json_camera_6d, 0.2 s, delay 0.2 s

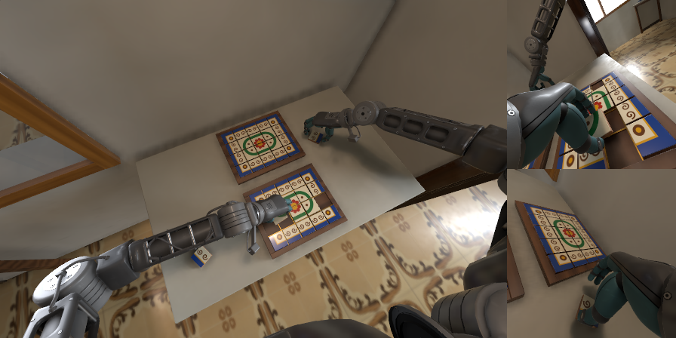R 250 -135 789, -2 38 93, -85 -50 18, 58, tips 15 10 124, 24 83 125, 7 84 125, -10 40 66. L 82 152 669, 17 35 92, -85 52 -4, 46, tips 16 -15 124, 23 -77 125, 6 -77 125, -10 -42 58. Base. Head -19 67. Camera 734, 0 -39 -92
{"right": {"position": [0.250, -0.135, 0.789], "rotation": [-0.530, 0.782, -0.328, -0.848, -0.497, 0.184], "gripper": 0.058, "thumb": [0.015, 0.010, 0.124], "index": [0.024, 0.083, 0.125], "middle": [0.007, 0.084, 0.125], "ring": [-0.010, 0.040, 0.066]}, "left": {"position": [0.082, 0.152, 0.669], "rotation": [0.495, 0.778, -0.387, -0.852, 0.521, -0.042], "gripper": 0.046, "thumb": [0.016, -0.015, 0.124], "index": [0.023, -0.077, 0.125], "middle": [0.006, -0.077, 0.125], "ring": [-0.010, -0.042, 0.058]}, "base": [0.000, 0.000, 0.000], "head": [-0.333, 1.169]}

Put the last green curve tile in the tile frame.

{"right": {"position": [0.268, -0.153, 0.815], "rotation": [-0.482, 0.806, -0.345, -0.876, -0.448, 0.178], "gripper": 0.058, "thumb": [0.015, 0.010, 0.124], "index": [0.024, 0.083, 0.125], "middle": [0.007, 0.084, 0.125], "ring": [-0.010, 0.040, 0.065]}, "left": {"position": [0.107, 0.164, 0.669], "rotation": [0.411, 0.814, -0.409, -0.891, 0.453, 0.006], "gripper": 0.032, "thumb": [0.015, -0.022, 0.124], "index": [0.024, -0.073, 0.124], "middle": [0.006, -0.073, 0.124], "ring": [-0.010, -0.042, 0.057]}, "base": [0.000, 0.000, 0.000], "head": [-0.332, 1.169]}
